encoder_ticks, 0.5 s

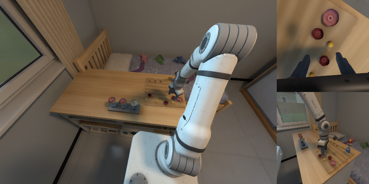R joints 5 31 121 0 28 47, 505 -41 96, 0 0 -100, -79 -61 0, 61. Torso joints 533. Base. Camera -3 163 757, 60 11 -79, 17 -98 0
2108,2400,3421,2049,2371,2586,61,533,0,0,2048

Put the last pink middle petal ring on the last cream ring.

2218,2501,3324,2046,2368,2490,61,533,0,0,2048
